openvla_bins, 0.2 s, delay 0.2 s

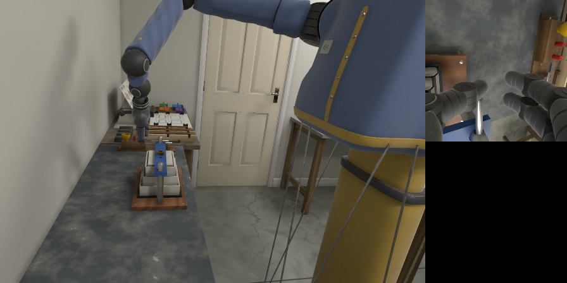R -302 -23 1165, -16 65 74, -13 -76 64, 20, tips 0 -22 176, 15 20 178, -15 20 178. Camera 551, 9 -94 -33

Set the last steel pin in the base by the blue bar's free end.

128 128 128 128 128 128 34 128 128 128 128 128 128 128 128 128
